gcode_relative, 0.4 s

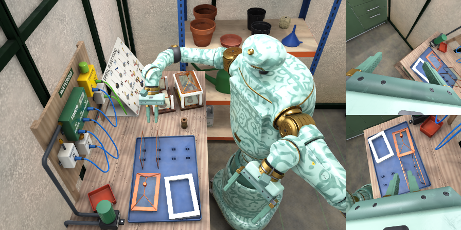R 537 -131 225, 23 52 -82, 90 -44 -2, 23. L 416 432 363, 63 9 -77, 27 -96 11, 110. Base. Camera 708 756 1154, -20 -67 -71, -94 34 -5

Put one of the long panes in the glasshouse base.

T1 G91 G1 X5.8 Y37.2 Z-50.7 A1.9 B-0.4 C5.3 S23.0
